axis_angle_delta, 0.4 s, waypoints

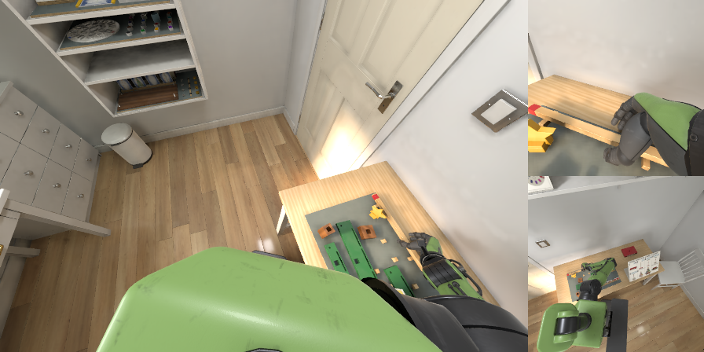R 342 -507 44, 37 20 -91, 49 -87 0, 42, tips 15 18 124, 24 75 125, 6 75 125, -10 40 66. Base. Head 11 61. Camera 115 13 759, 48 10 -87, 20 -98 0

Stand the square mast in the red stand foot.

position: 0.4 0.1 -0.9; rotation: 0.16 -0.82 -0.55 0.8; gripper: 4.2; thumb: 0.0 0.0 0.0; index: 0.0 0.0 0.0; middle: 0.0 0.0 0.1; ring: 0.0 -0.1 0.0
base: 0.0 0.0 0.0
